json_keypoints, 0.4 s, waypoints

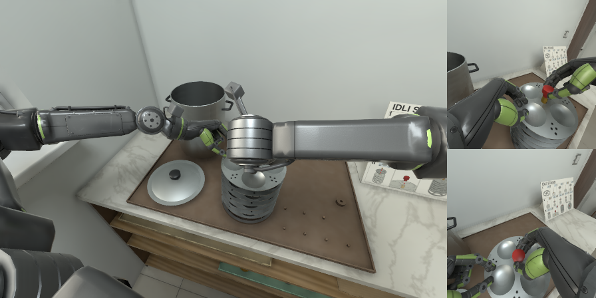R 457 98 1100, 35 40 -85, 72 -70 -4, 23, tips 14 28 124, 24 67 125, 5 66 125, -9 40 59, -21 39 54. L 462 178 1069, -6 -72 -69, -97 21 -13, 9, tips 15 -36 124, 24 -59 126, 6 -60 126, -10 -40 66, -22 -39 59. Base. Camera 99 36 1440, 67 29 -68, 40 -92 0
{"right": {"points": [415.9, 50.2, 1201.5, 441.8, 113.4, 1100.5, 472.9, 83.3, 1098.9], "thumb": [13.6, 28.1, 123.8], "index": [23.9, 66.9, 125.5], "middle": [4.7, 65.9, 124.8], "ring": [-9.5, 39.8, 59.0], "little": [-21.1, 39.3, 53.7]}, "left": {"points": [469.9, 264.5, 1151.5, 448.3, 180.9, 1066.9, 476.0, 175.0, 1070.5], "thumb": [14.6, -35.6, 123.9], "index": [24.0, -58.5, 125.6], "middle": [6.1, -60.0, 125.7], "ring": [-9.7, -40.3, 65.8], "little": [-21.6, -39.4, 59.3]}, "base": [0.0, 0.0, 0.000]}

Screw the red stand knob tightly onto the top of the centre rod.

{"right": {"points": [409.0, 57.2, 1202.6, 448.4, 109.2, 1100.9, 465.8, 86.6, 1100.1], "thumb": [19.9, 63.3, 108.5], "index": [20.9, 46.4, 118.3], "middle": [5.6, 48.1, 116.9], "ring": [-10.5, 41.5, 56.5], "little": [-21.2, 40.7, 52.0]}, "left": {"points": [469.5, 264.1, 1148.2, 447.3, 180.9, 1063.4, 474.8, 175.0, 1066.8], "thumb": [14.6, -35.4, 124.0], "index": [23.2, -58.5, 124.9], "middle": [6.1, -59.0, 125.7], "ring": [-9.8, -40.5, 66.2], "little": [-21.2, -39.5, 59.7]}, "base": [0.0, -0.2, 0.000]}
